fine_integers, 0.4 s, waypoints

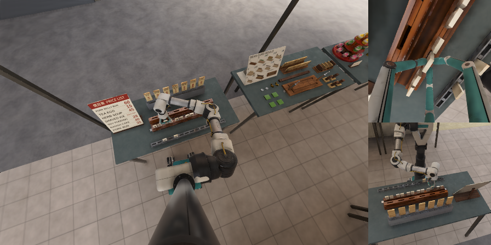R 477 70 101, 1 0 -100, -99 -13 -1, 13, tips 0 -13 200, 12 7 199, -12 6 200. Base. Camera 33 -16 1158, 35 -7 -93, -20 -98 0
47675,6979,10102,-23634,20641,-54,1347,0,-1277,20027,1177,653,19925,-1151,640,19970,0,0,0

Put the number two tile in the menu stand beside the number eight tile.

47700,7111,8505,-23723,20536,-31,0,0,-793,19887,900,206,19886,-959,251,19875,-5,-12,1
